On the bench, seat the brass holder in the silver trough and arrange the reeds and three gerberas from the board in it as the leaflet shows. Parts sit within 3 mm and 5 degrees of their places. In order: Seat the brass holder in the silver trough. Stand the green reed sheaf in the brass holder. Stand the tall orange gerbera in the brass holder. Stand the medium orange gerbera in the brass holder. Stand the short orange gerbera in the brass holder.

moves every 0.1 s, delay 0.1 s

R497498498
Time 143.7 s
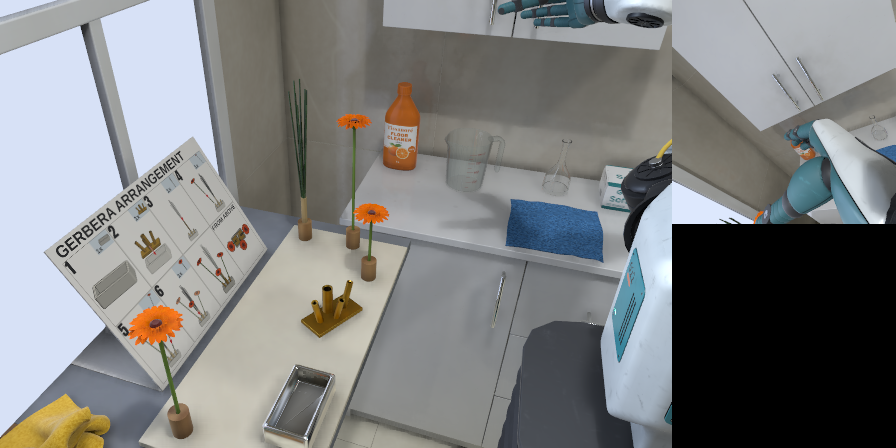C535 R568552473416531545549505587096t515488623i521606624m504606625r487607622l472604602e666561446

B499502500
B498509500
R498498497 B496518500
B493526500
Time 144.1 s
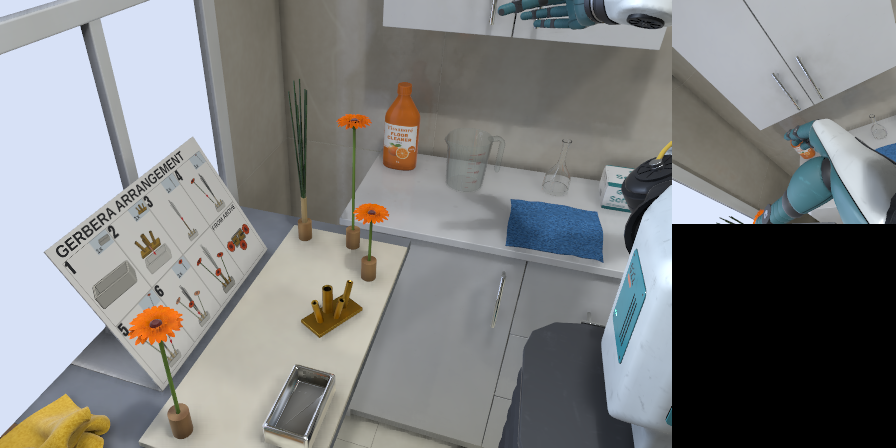C535 R567553471416531545549505587096t515488623i521606624m504606625r487607622l472604602e666560440

B491533499
B490541499
B489546500
B488551500
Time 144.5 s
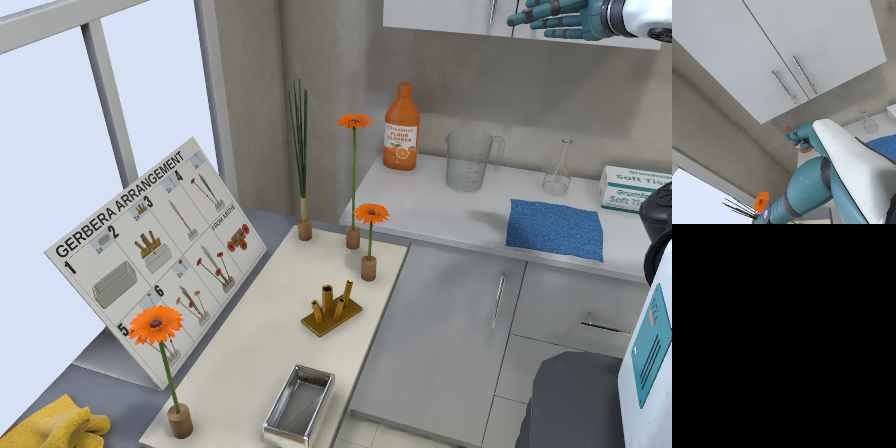C535 R567552451416531545549505587096t515488623i521606624m504606625r487607622l472604602e665560423

B487554499
B486555499
B486555499
B486554499
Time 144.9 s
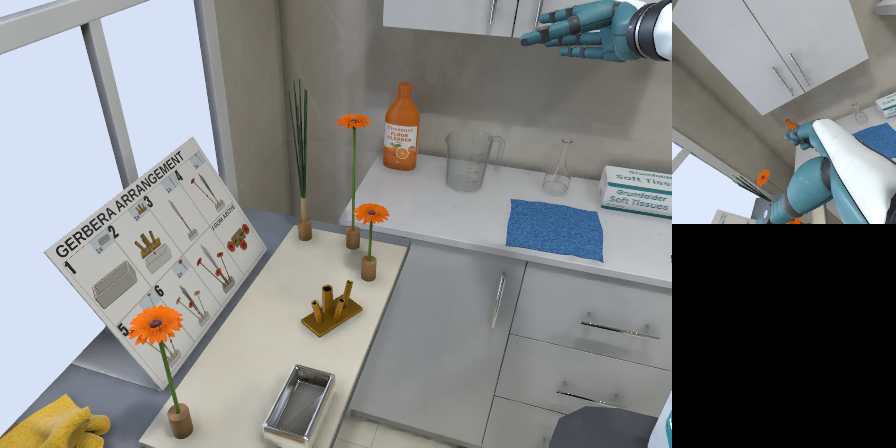C535 R565552427416531546549505587096t515488623i521606624m504606625r487607622l472604602e663561399

B487550500
B489547500
B490541500
B491535499
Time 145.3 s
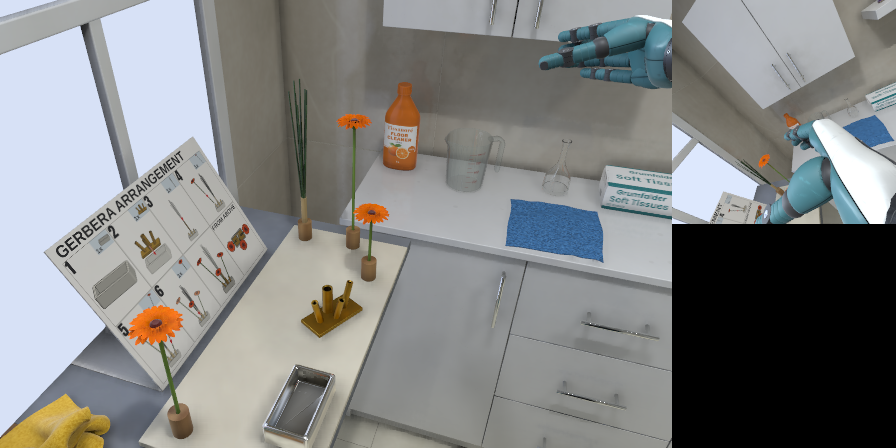C535 R563552404416531546549505587096t515488623i521606624m504606625r487607622l472604602e661562379

B493527499
B496518500
B498510500
hold
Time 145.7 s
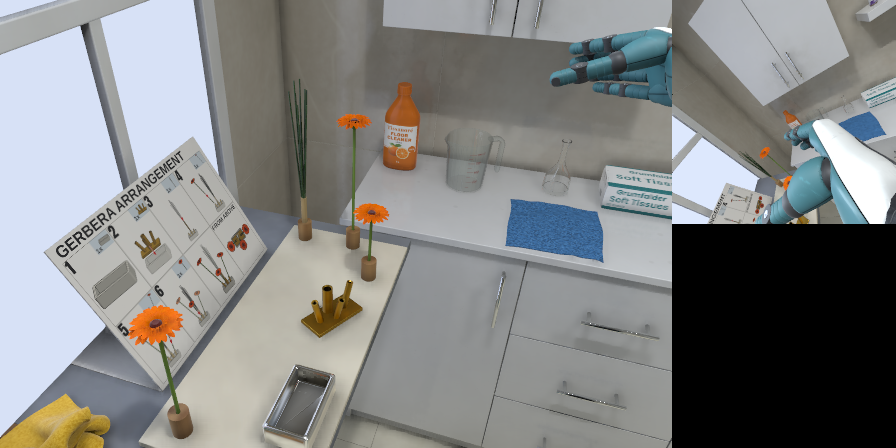C535 R563552396417531546549505587096t515488623i521606624m504606625r487607622l472604602e660562371

hold
hold
hold
hold
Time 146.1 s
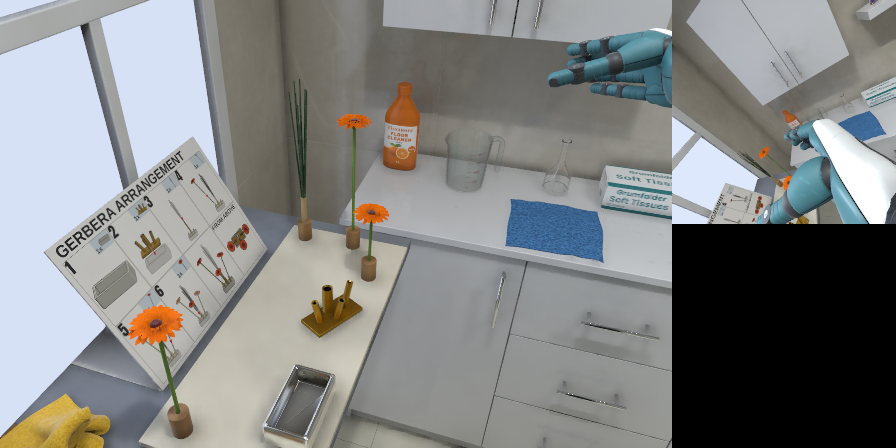C535 R563552398417531546549505587096t515488623i521606624m504606625r487607622l472604602e661561369

hold
hold
hold
hold
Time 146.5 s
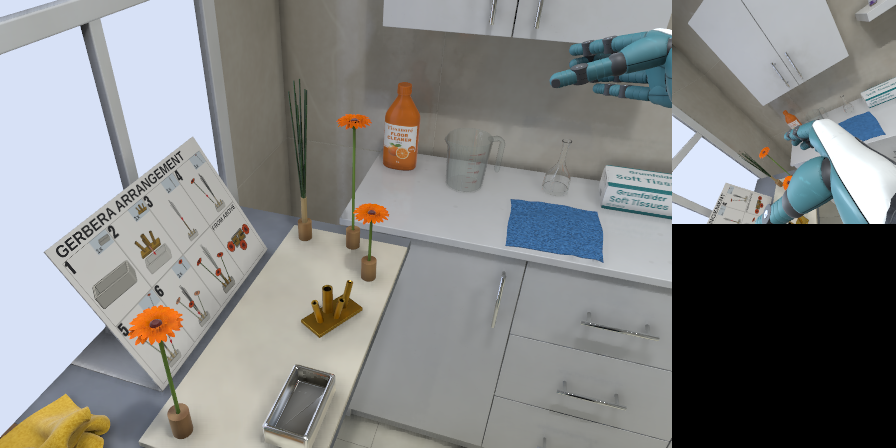C535 R563552397417531546549505587096t515488623i521606624m504606625r487607622l472604602e661561369

hold
hold
R497503498e498510506
R496512498e496519507
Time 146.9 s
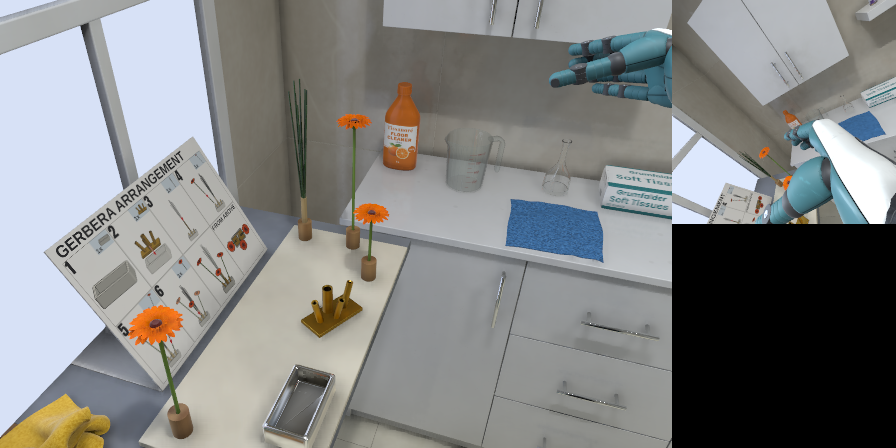C535 R563554397417531546549505587096t515488623i521606624m504606625r487607622l472604602e661562369

R496521499e495529510
R496526500e493536514
R497526499500500499500e493538514
R498522498e495534510
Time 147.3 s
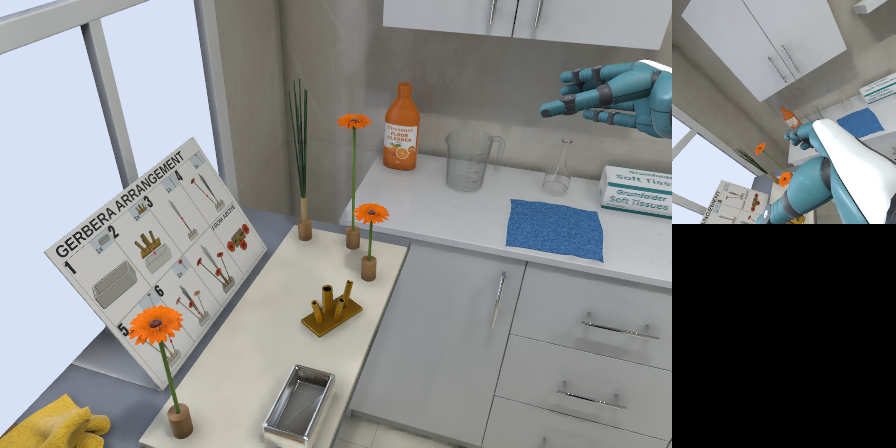C535 R562565397417531545549505587096t515488623i521606624m504606625r487607622l472604602e659574373

R499518498e496530506
R500512497e499525499
R500505497500500501500e500517498
hold
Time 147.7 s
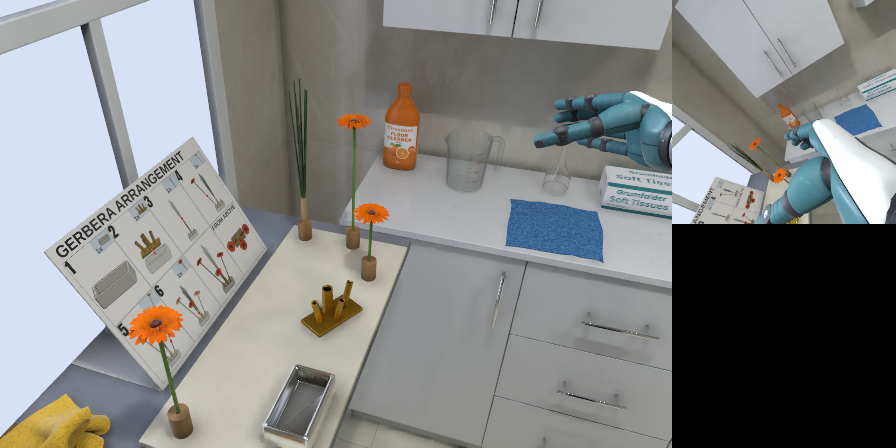C535 R563570397417531546549505587096t515488623i521606624m504606625r487607622l472604602e659583371

hold
hold
hold
hold
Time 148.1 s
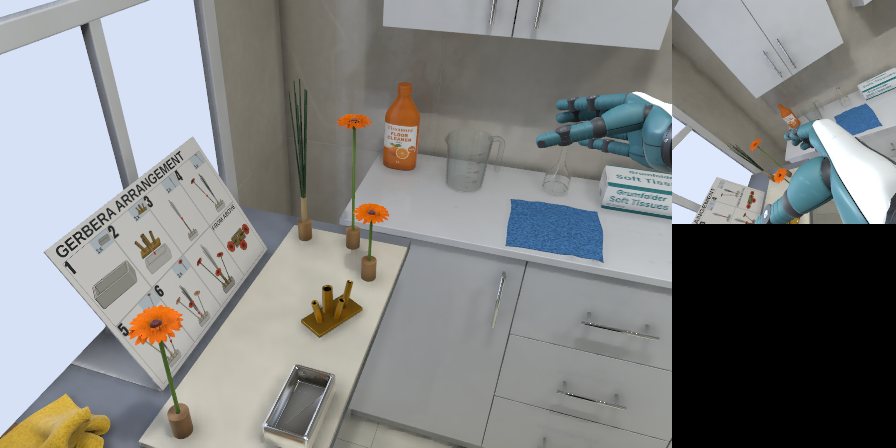C535 R563570397416531546549505587096t515488623i521606624m504606625r487607622l472604602e659583371

hold
Ri501500500r500494501l500499500
Ri502500500m501500500r500467498l502482507
Rm502500500r502438474l505451500
Ri502500500r502444453l507437475
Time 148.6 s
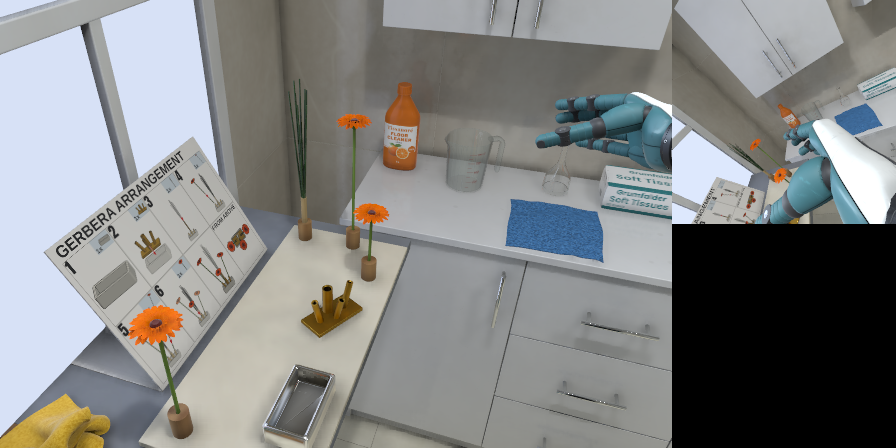C535 R563570397416531546549505587096t515488623i523605624m505606625r487557610l474570608e659583371

Rr503468451l505455455
Rl503483458
Rr500499491l500499479
Rr501500498l501500496
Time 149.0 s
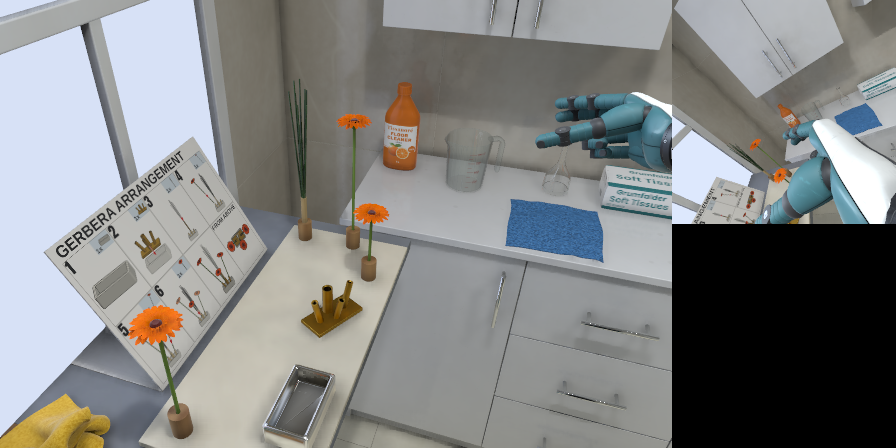C535 R563570397417531546549505587096t515488623i524605624m506606625r490539570l478538562e659583371

R494499496498499501500t500510501i500492501m500489500r500501496l501501497
R486501489492498503500t500512501m500488500r500501496
R475505481484495506500t500508501i500493501m500495500l500501498
R462508474478492509500m501500500
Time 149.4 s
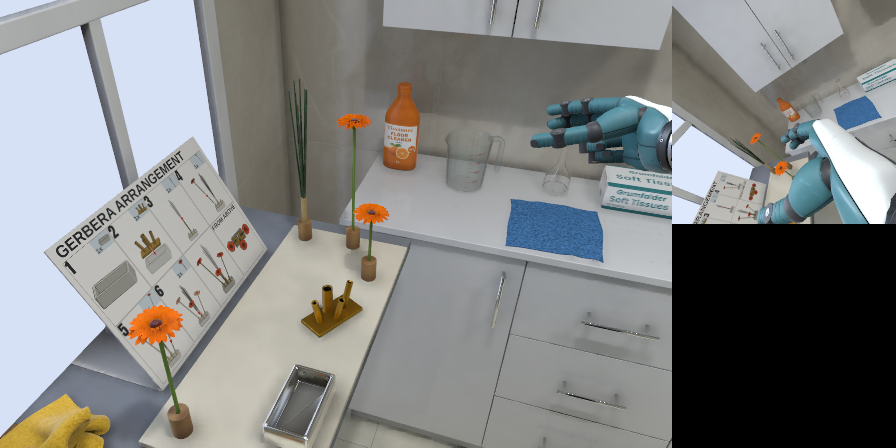C535 R558571393414532539546517587083t515498624i524597625m506596625r490540566l479539559e659575365

R451513472474488512500t500506501i500496500m500496500r500500499l500500499
R443517472470486513500t500501500i500498500m500497500l500499500
R441520474468484512500t500509501i500497501m500496500r500500499l500500499
R442521474468484512500t500498500i500500499m500501500r500500501l500500501
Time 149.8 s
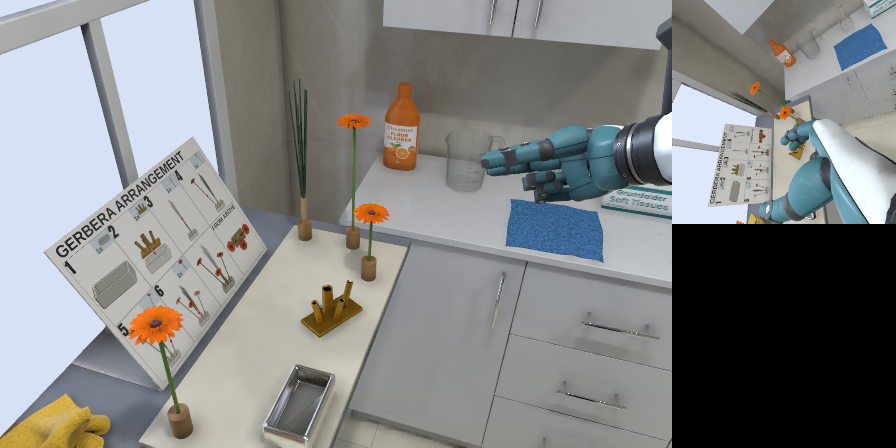C535 R536578381404526511525557578078t515501625i524594626m506594625r490540566l479539559e650566367

R447522475468484512500
R450522475467485512500t500496499i500501499m500501500
R453523477466486512500i500501500
R458523479466487512500r500500499
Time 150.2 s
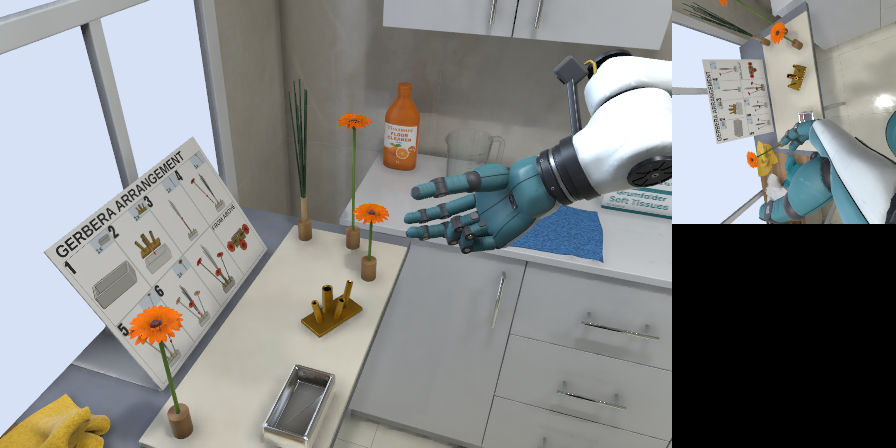C535 R516586371402508483500589546080t515500625i524595625m506595625r490540567l478539560e637571383

R462523482466489512500
R467521486467491512500
R471520488469493511500
R477518491472495510500
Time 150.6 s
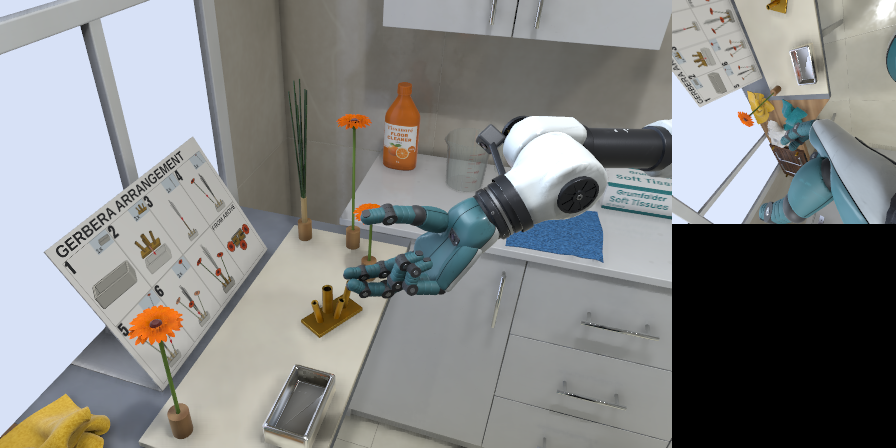C535 R501596365406479473479598496080t515500624i524594625m506595625r490540566l478539560e625590399

R482515494475497509500
R485513496477499509500
R488511498478500508500
R490511500479500507500
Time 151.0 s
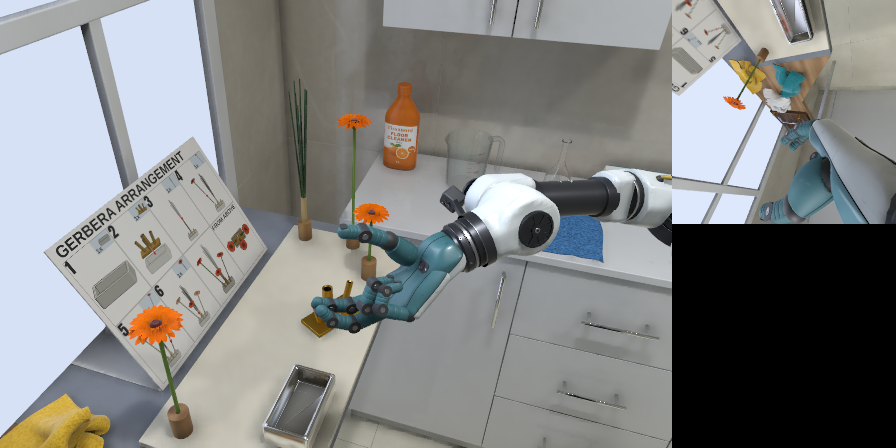C535 R496600365410462481469589468080t515500624i524594625m506595625r490540566l478539560e619608405

R491511502479501507500
R492511504480503507500
R493511505480504507500
R495511506480504507500
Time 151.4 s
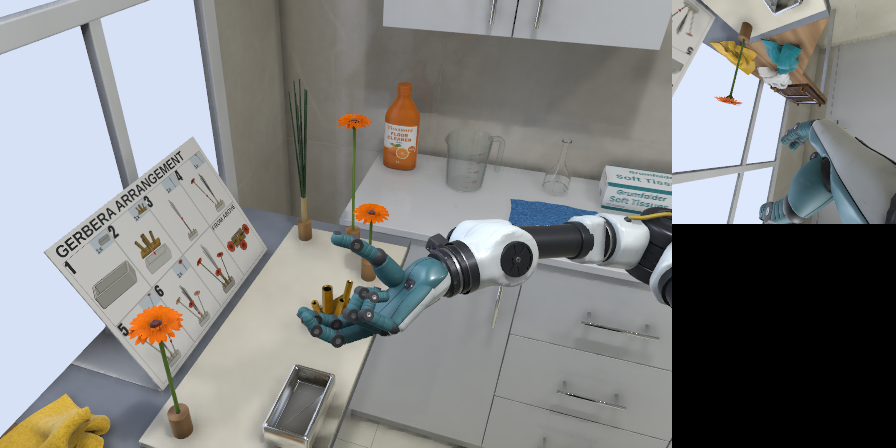C535 R493605368415448499458570443080t515500624i524594625m506595625r490540566l478539560e617627405

R497511508479505507500
R498511509480506506500
R500510510480507506500
R501510511480507506500
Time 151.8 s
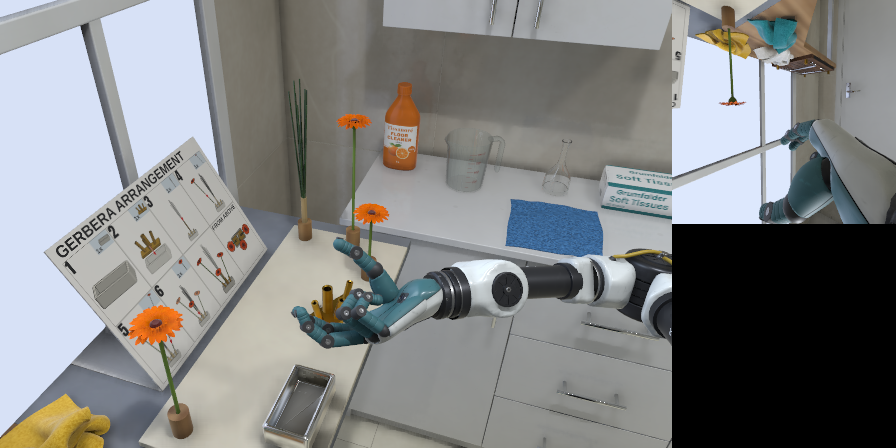C535 R493610373420444520448549430080t515500624i524594625m506595625r490540566l478539560e617641402

R502511512481507506500
R502511514481507506500e502531486
R503511515480507506500e502534483
R505510516480507506500e499545474
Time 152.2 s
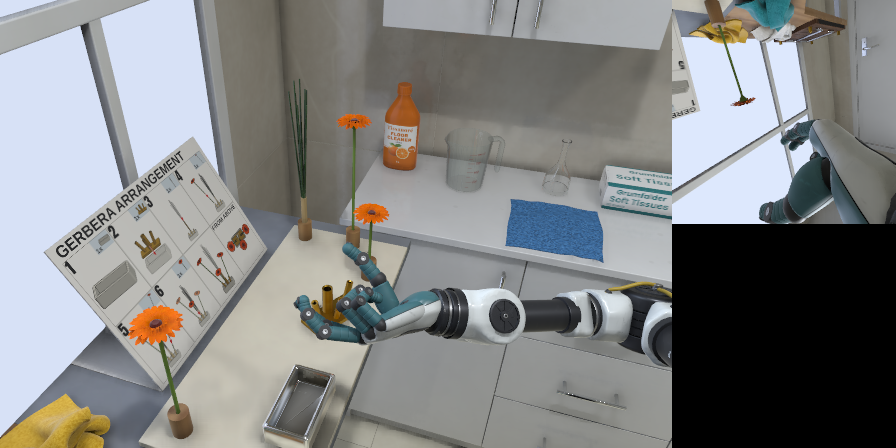C535 R495615381428446543438524426080t515500624i524594625m506595625r490540566l478539560e618654396

R506512517479508506500e497552466
R507514520478510506500e497545467
R507515523476511506500e499532473
R509518526473511506500e502518483
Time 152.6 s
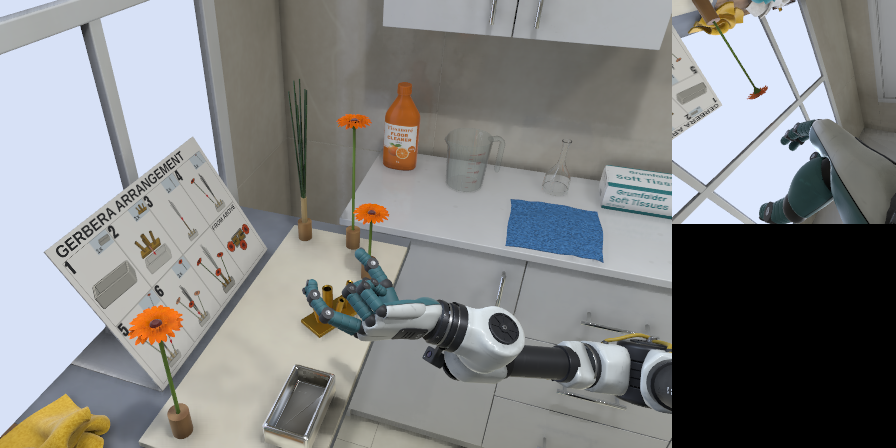C535 R499623393441461571426491433080t515500624i524594625m506595625r490540566l478539560e617671384

R510520529470511507500
R511522532468511508500
R510523533467511509500
R508524532466511509500
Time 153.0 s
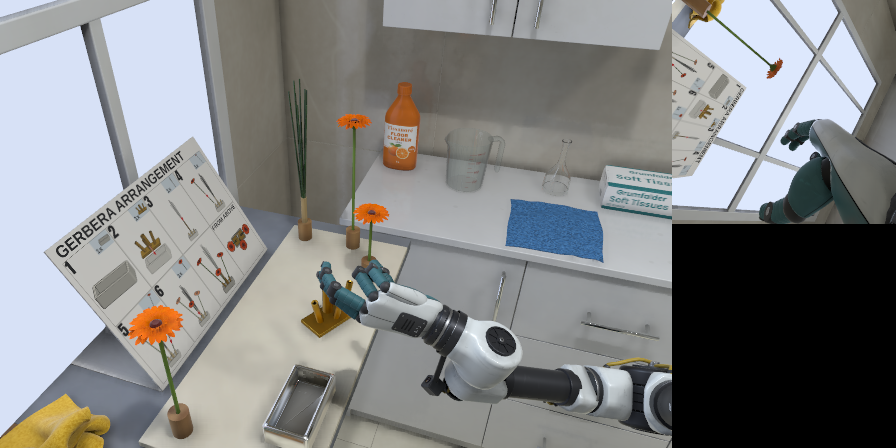C535 R504632405454488588421461453080t515500624i524594625m506595625r490540566l478539560e618676379

R505524532465510509500
R501524531465509509500
R498523530466508508500
R495522528465508508500
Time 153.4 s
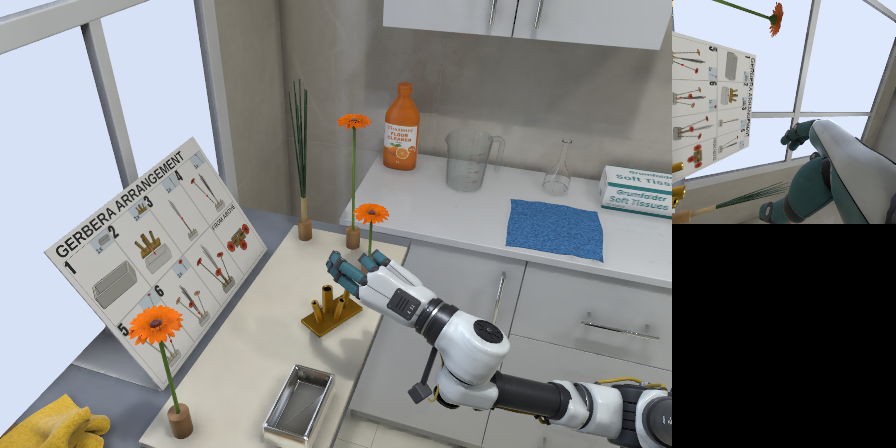C535 R505645419464528589424436490080t515500624i524594625m506595625r490540566l478539560e612682374

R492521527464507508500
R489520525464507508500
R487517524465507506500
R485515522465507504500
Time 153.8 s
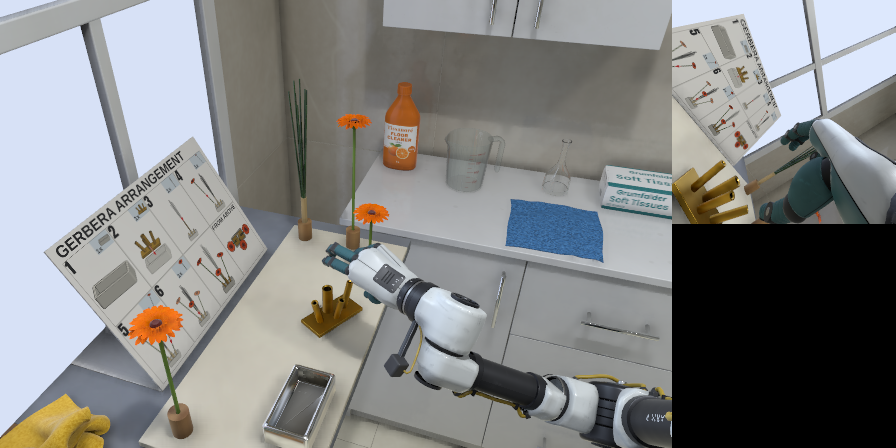C535 R500657431468570564433436537080t515500624i524594625m506595625r490540566l478539560e601681377

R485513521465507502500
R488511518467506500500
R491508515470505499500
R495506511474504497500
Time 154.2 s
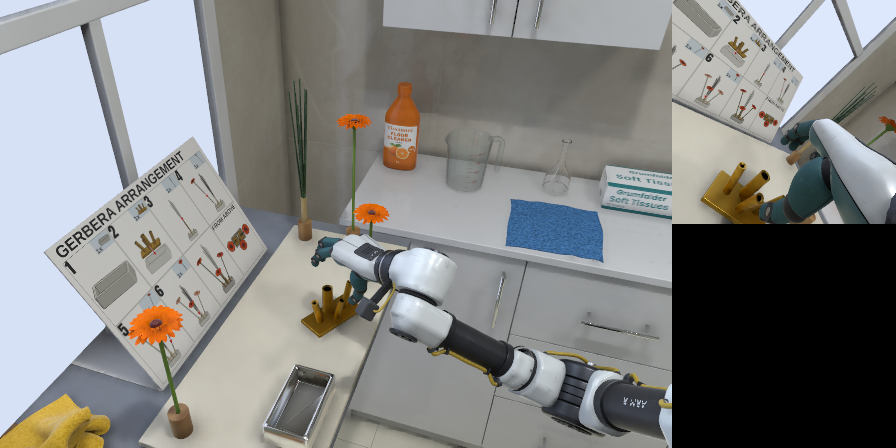C535 R496663436471590532437457564080t515500624i524594625m506595625r490540566l478539560e589674383

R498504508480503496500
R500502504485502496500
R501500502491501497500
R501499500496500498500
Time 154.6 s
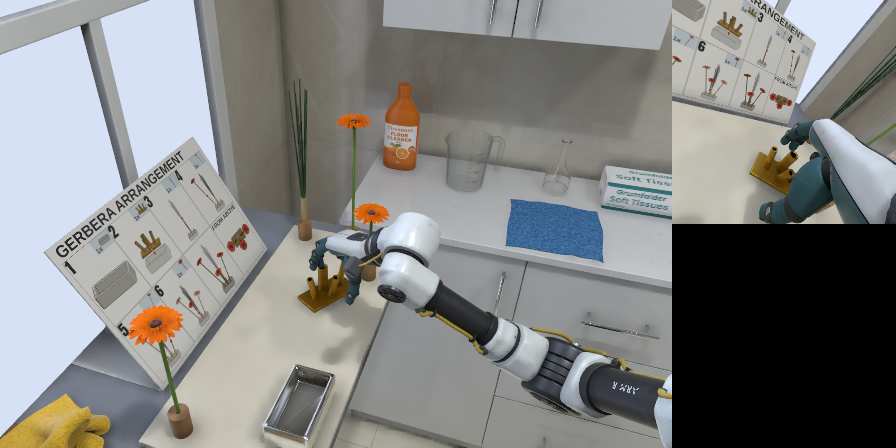C535 R495665438477597511437477574080t515500624i524594625m506595625r490540566l478539560e583669387

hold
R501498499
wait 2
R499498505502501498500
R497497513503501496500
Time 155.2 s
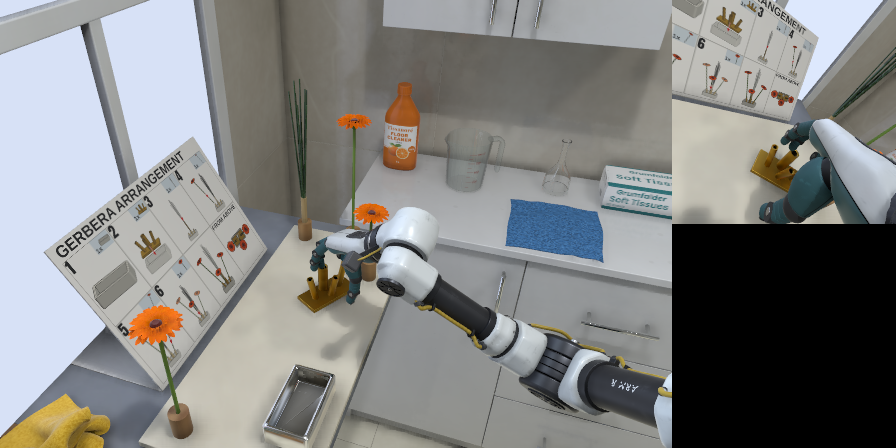C535 R496665439478597511437478574080t515500624i524594625m506595625r490540566l478539560e582669387

R495496520505501494500
R495496523507502493500
R496496521507501493500
R497496518506501494500
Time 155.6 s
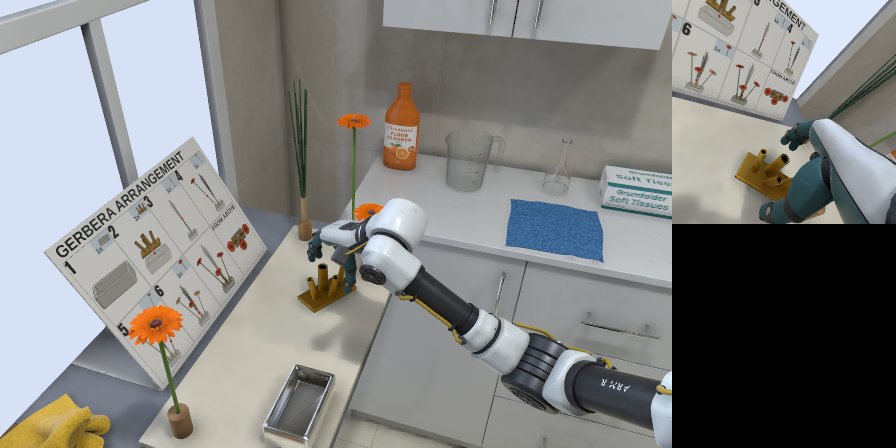C535 R494665448487598518436478574080t515500624i524594625m506595625r490540566l478539560e572666385

R498496514505501496500
R498496509504500497500
R499497505
R500498501501500499500
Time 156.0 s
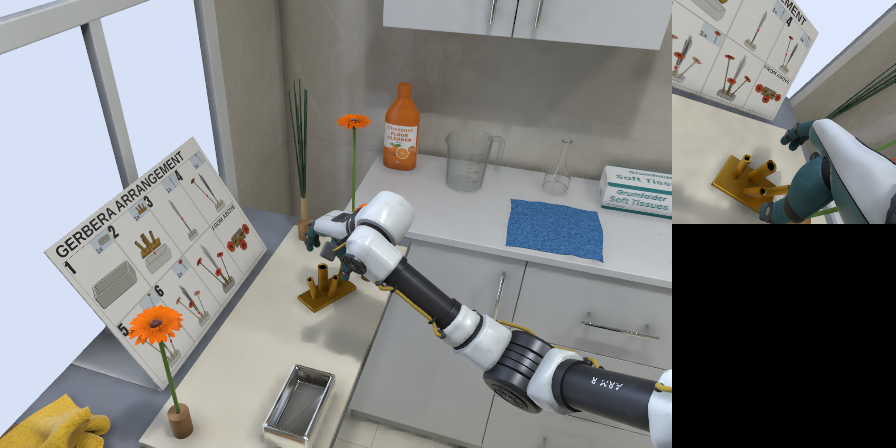C535 R493664454493597524435478573080t515500624i524594625m506595625r490540566l478539560e567664384

R501498499
hold
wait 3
R501497498
R501496498
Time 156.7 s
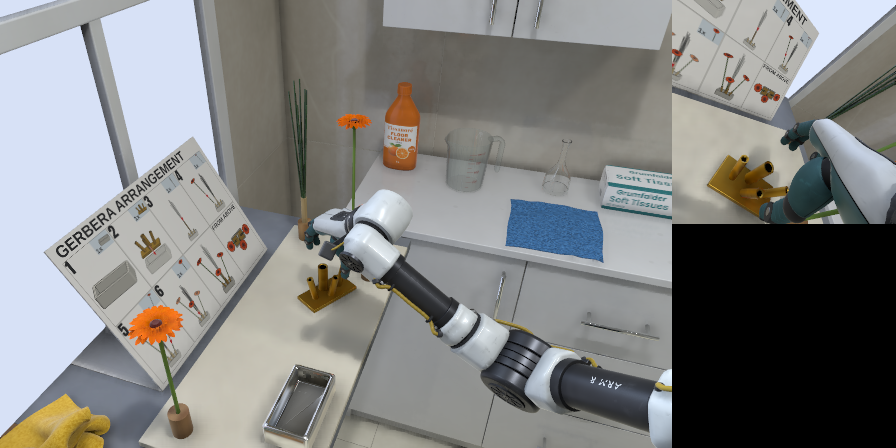C535 R493664454493597524435478573080t515500624i524594625m506595625r490540566l478539560e567664384

hold
R501497498
hold
hold
R500505499t500505500i500494500m500495500
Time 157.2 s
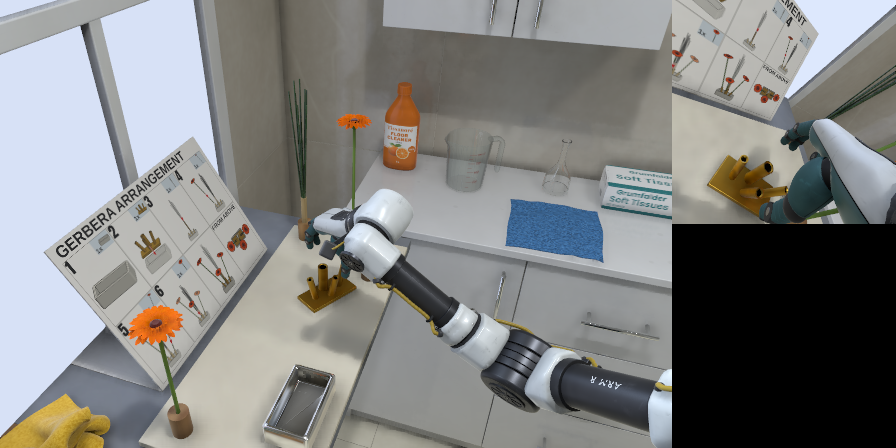C535 R493664454493597524435478573080t515500624i524594625m506595625r490540566l478539560e567664384

R500512499
R500518499t500505500i500494500m500495500
R501518499t500505500i500494500m500495500
R501516499t500505500i500494500m500495500
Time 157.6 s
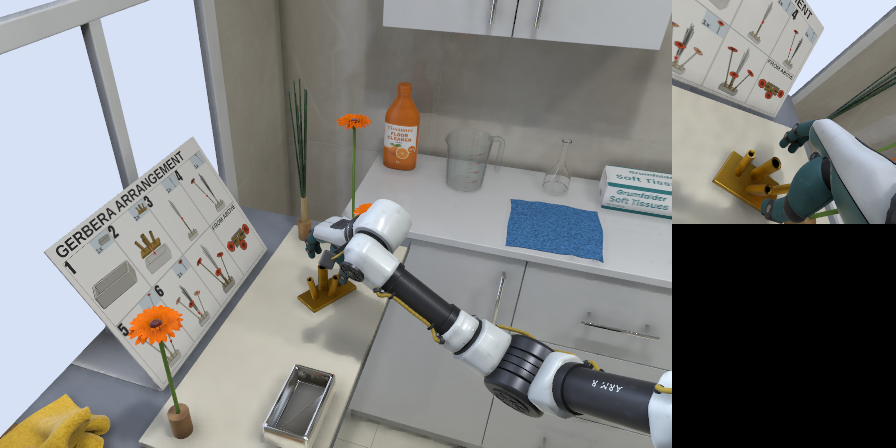C535 R493672454493597524435478573065t515506624i524586625m506588625r490540566l478539560e569667383

R501514499t500505500i500494500m500495500
R500508499t500505500i500495500m500495500
R500504498t500505500i500495500m500495500
Rt500504500i500495500m500495500
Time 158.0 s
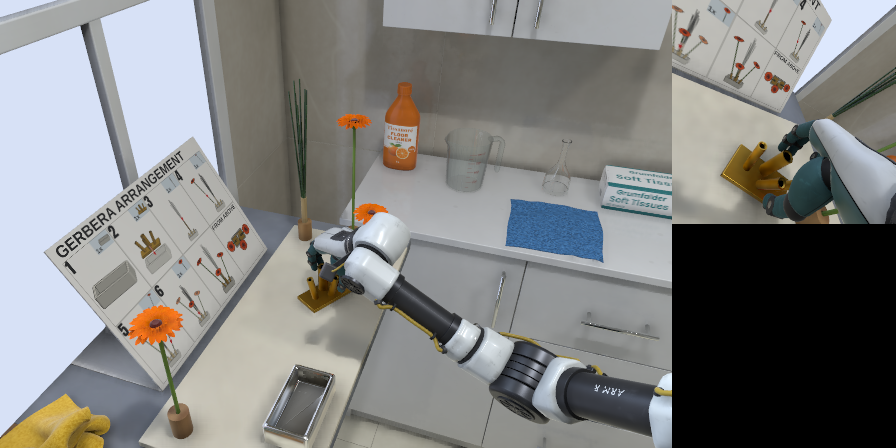C535 R493675454493597524435478573053t515512624i524579625m506582625r490540566l478539560e570669382

R501499499t500504500i500495500m500495500
Rt500504500i500500501m500495500
Rt500504500i500501500m501500500
Rt500504500m500501500
Rt499500500i500498499m500499499
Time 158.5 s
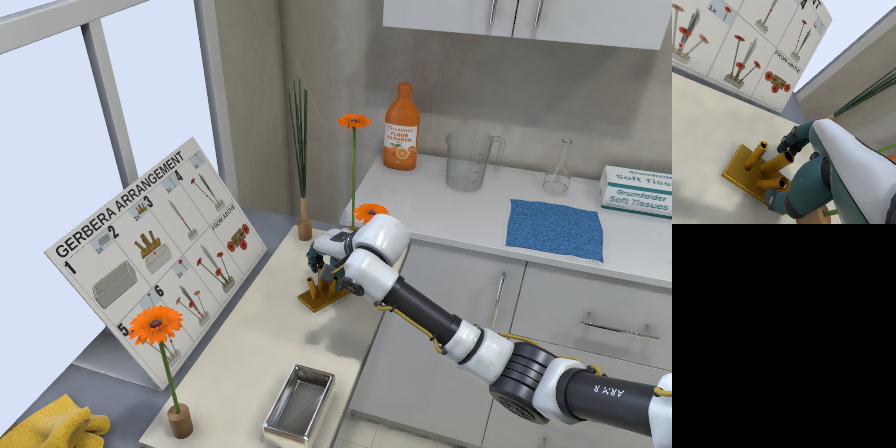C535 R493676454493597524435478573048t515516624i524579625m506580626r490540566l478539560e571669382

Rt500506499i499494499m500494498r500500499l501500499
Rt501513498i499491499m500490498r500500497l501500497
Rt501518497i499489499m500489498
Rr500500497l501500497
Rt501518497i499490499m500490498r500500497l501500497
R501497498
R501494498r500500497l500500498
R501490498r500501497l500500498
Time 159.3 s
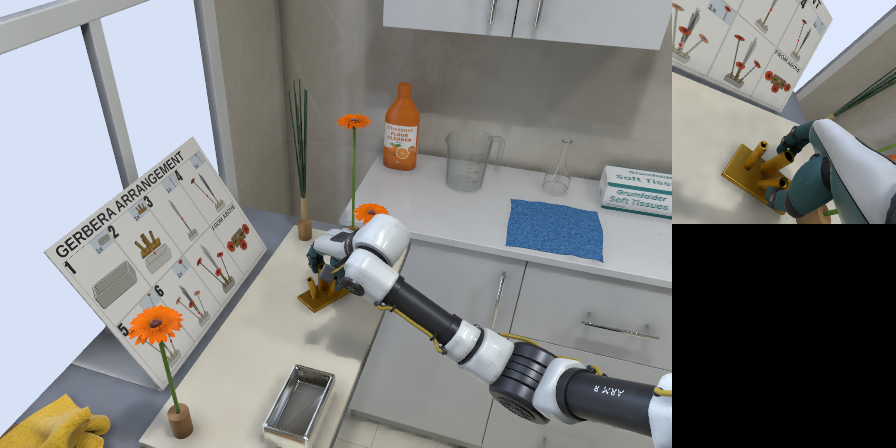C535 R493676454493597524435478573044t515518624i524577625m506577625r490540561l479539555e571669382

R501484498
R501480499t501519496r500501498l500501498
R501479498
R500482498m500491498r500501498
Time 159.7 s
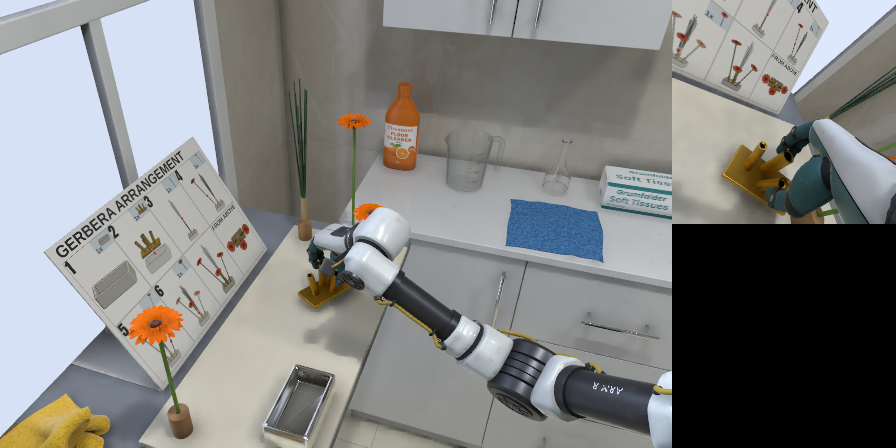C535 R493671454493597524435478573044t515517624i524576625m506576625r490541558l479540553e569667383

hold
Rl500501499
Rr499501499
R501496498
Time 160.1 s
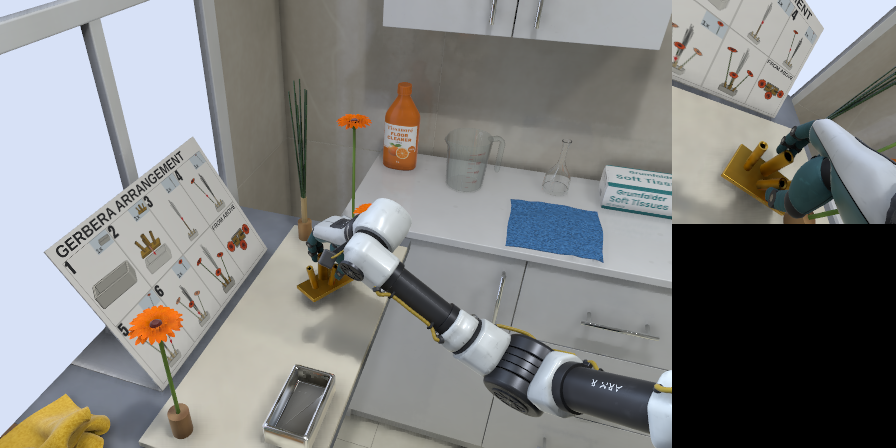C535 R493668454493597524435478573044t515517624i524576625m506576625r490542557l478541552e568666384

hold
R500495495
R499495489500499501500
R497494482500498502500
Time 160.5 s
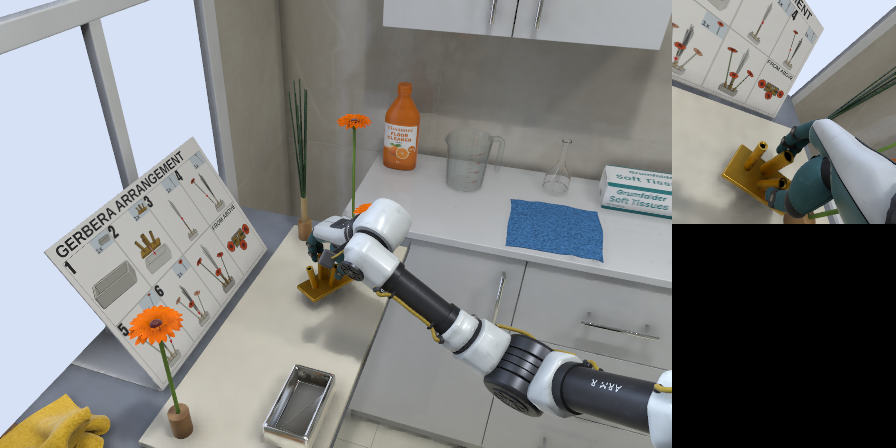C535 R492668452493597523435478572044t515517624i524576626m506576625r490542556l478541551e569667383

R497492475500496502500
R495490468500494503500
R494489462500493503500
R494489456499491504500
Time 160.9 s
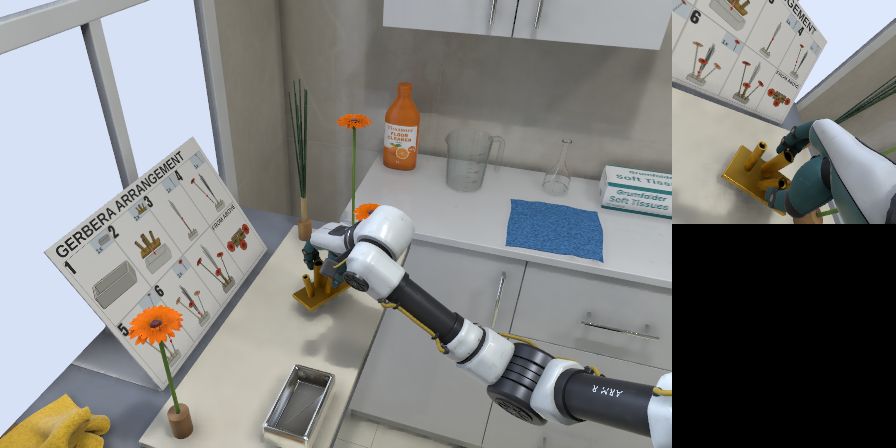C535 R490666440488597523431475567044t515517624i524576626m506576625r490542556l478541551e570671380

R493487450499490504500
R494487447499489505500
R494487444498488505500
R495489445498488504500
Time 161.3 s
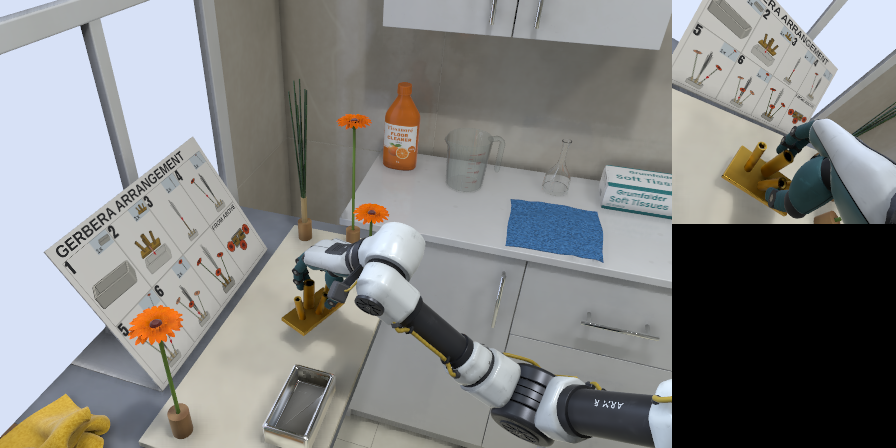C535 R487662422479596520424471558044t515517624i524576626m506576625r490542556l478541551e570677374

R496490448499489504500
R498493450499490504500
R499495455499491503500
R500497460499491503500
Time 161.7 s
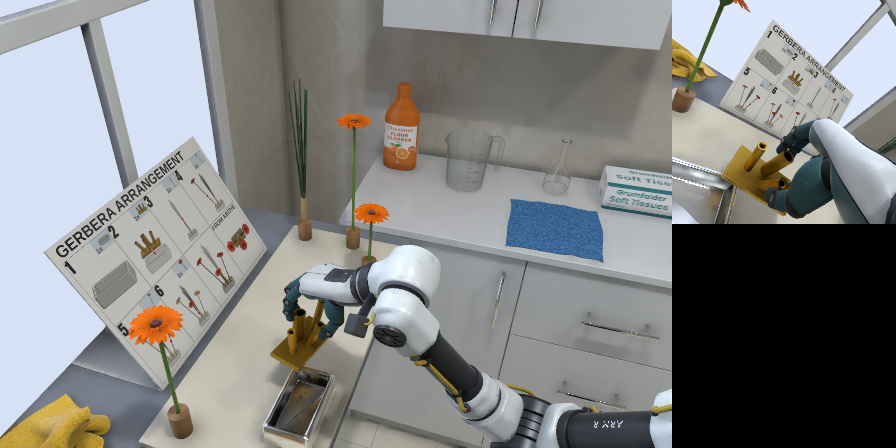C535 R485660399471595514417468546044t515517624i524576626m506576625r490542556l478541551e567683363

R501498464499492503500
R502500470499493502500
R501501475499494502500
R501501480500495502500
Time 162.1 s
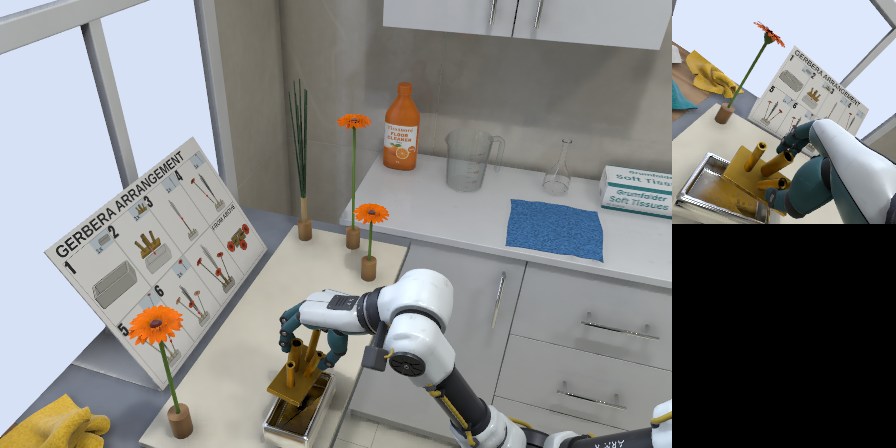C535 R485661388467594510414466538044t515517624i524576626m506576625r490542556l478541551e566687354

R502501485500496501500
R502499490500497501500
hold
hold
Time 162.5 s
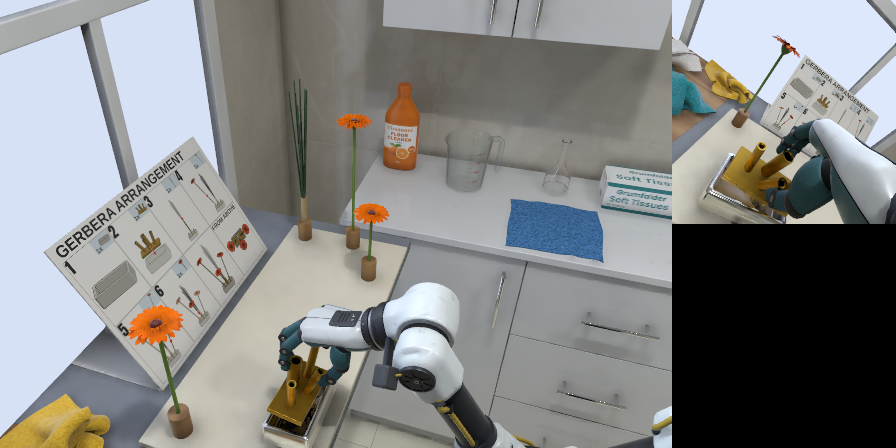C535 R486662383465593508413464534044t515517624i524576626m506576625r490542556l478541551e567688351

hold
hold
R500499499500499500500
R501501499
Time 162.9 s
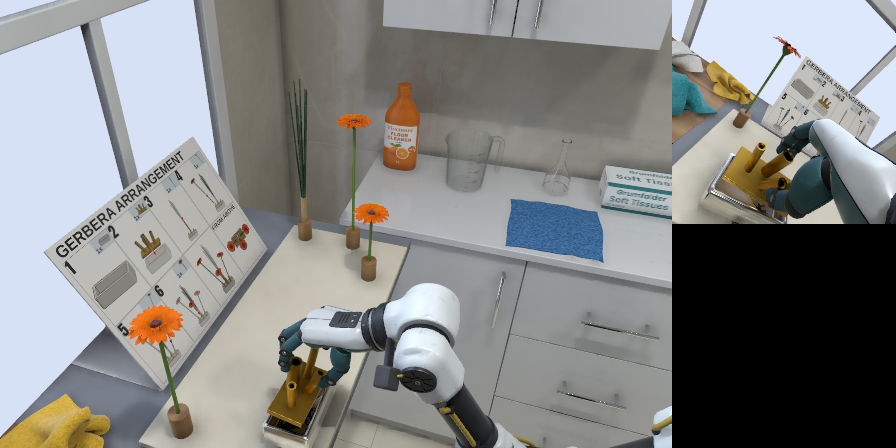C535 R486662383465593508413464534044t515517624i524576626m506576625r490542556l478541551e567688351

R501503499
R501503498
R502501499
R504499500
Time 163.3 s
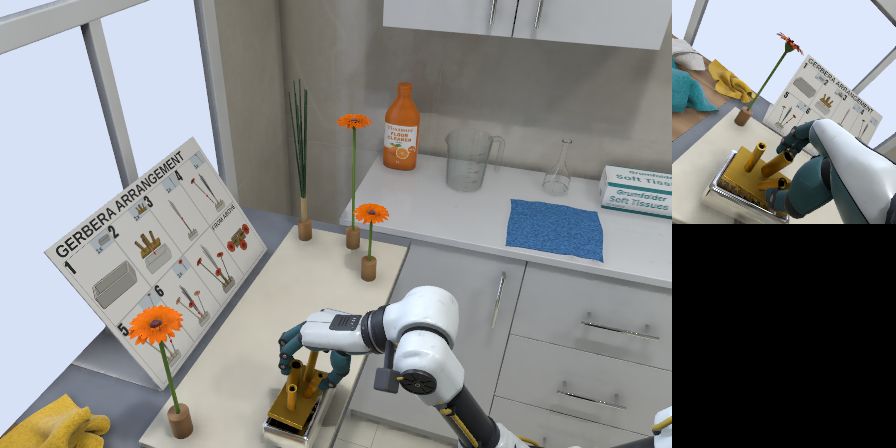C535 R486664383465593508412465533044t515517624i524576626m506576625r490542556l478541551e570689351

R504499501
R502501500t503519496i498491499r500501500
R500502499500500499500
R499502499499500497500
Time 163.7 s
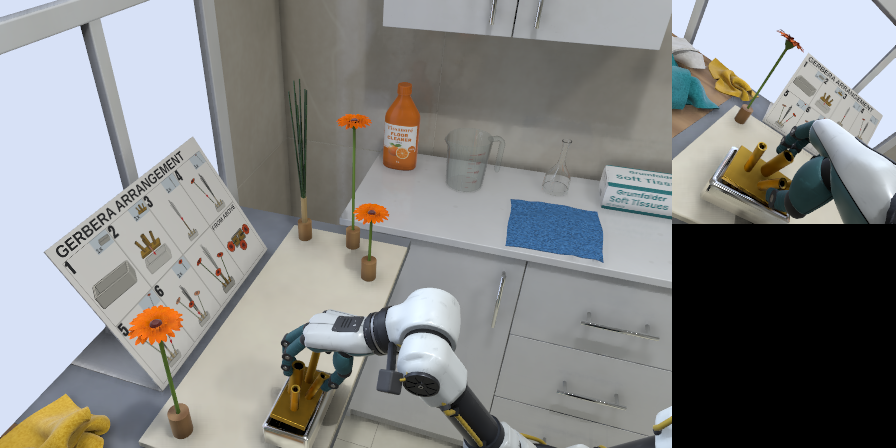C535 R486666384465593508412464533044t515518624i524576626m506576625r490543556l478541551e571690352

R498501499499500495500
R497501499499500494500
R497502499501500494500
R498502498502500495500
